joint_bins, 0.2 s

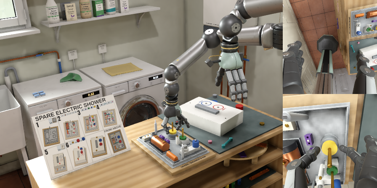R joints 84 54 -112 75 -63 2 -81, 548 -443 71, 0 -1 -100, -97 -25 0, 46, tips 0 -33 145, 23 85 141, 0 31 147, -23 85 141. L joints 138 3 -116 95 -63 46 -89, 484 -28 438, 0 0 -100, 0 -100 0, 126, tips 0 76 145, 23 -74 147, 0 -74 147, -23 -74 147. Torso joints 910. Base. Camera 1089 958 903, -24 -89 -38, -95 29 -6

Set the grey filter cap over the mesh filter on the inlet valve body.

128 128 128 128 128 128 128 102 128 128 128 128 135 123 128 128 128 128 131 127 128 128 128 128 128 128 128 255 128 128 128 128 128 128 128 128 128 128 128 128 128 128 128 128
